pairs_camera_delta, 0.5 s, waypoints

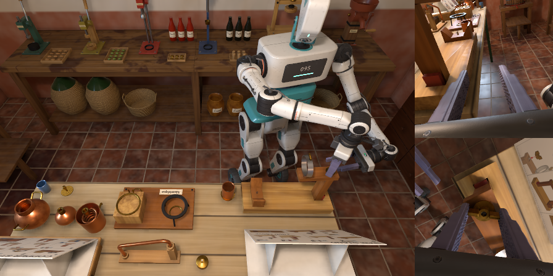R 499 123 1021, 2 66 75, -58 62 -53, 51. L 594 129 1224, -96 24 17, -6 -73 69, 52. Base. Camera 1113, -1 -67 -75

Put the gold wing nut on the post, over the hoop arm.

R: position x=+0 y=+1 z=+1 rotation rx=+0.1 ry=+28.5 rz=+32.4 grip=-10 | L: position x=+0 y=+0 z=+0 | base forward=+0 left=+0 turn_left=+0.0
